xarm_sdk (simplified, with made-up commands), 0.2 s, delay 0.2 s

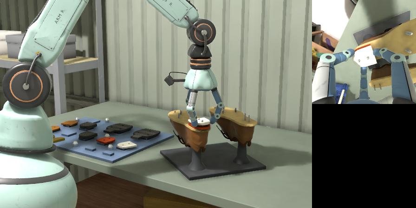R 323 -309 949, 0 -1 -100, 100 9 0, 51, tips 0 -34 146, 29 16 146, -29 16 146. Base. Camera -780 -982 1295, 78 59 -23, 60 -80 -1
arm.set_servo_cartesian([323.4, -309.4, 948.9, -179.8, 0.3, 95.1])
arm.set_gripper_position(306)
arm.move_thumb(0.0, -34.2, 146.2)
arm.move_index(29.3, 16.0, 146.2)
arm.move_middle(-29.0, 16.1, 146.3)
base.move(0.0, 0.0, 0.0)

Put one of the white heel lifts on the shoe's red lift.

arm.set_servo_cartesian([323.5, -309.1, 943.7, -179.9, 0.3, 95.1])
arm.set_gripper_position(216)
arm.move_thumb(0.0, -29.2, 145.2)
arm.move_index(24.1, 11.9, 145.2)
arm.move_middle(-23.1, 12.0, 145.3)
